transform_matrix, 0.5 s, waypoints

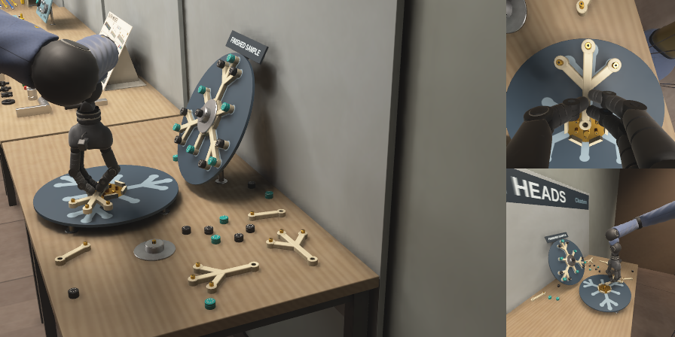R 471 -451 89, -2 2 -100, -51 86 3, 0, tips 0 -15 174, 15 5 176, -15 3 175. Base. Camera -594 -1781 822, 73 56 -39, 60 -80 -2
matrix: -0.858 -0.514 -0.019 0.471 -0.514 0.857 0.023 -0.451 0.004 0.029 -1.000 0.089; gripper: 0.000; thumb: 0.000 -0.015 0.174; index: 0.015 0.005 0.176; middle: -0.015 0.003 0.175
base: 0.000 0.000 0.000

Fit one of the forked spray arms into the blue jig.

matrix: -0.858 -0.513 -0.017 0.471 -0.513 0.858 0.025 -0.450 0.002 0.030 -1.000 0.087; thumb: 0.000 0.005 0.163; index: 0.015 -0.011 0.168; middle: -0.015 -0.012 0.168
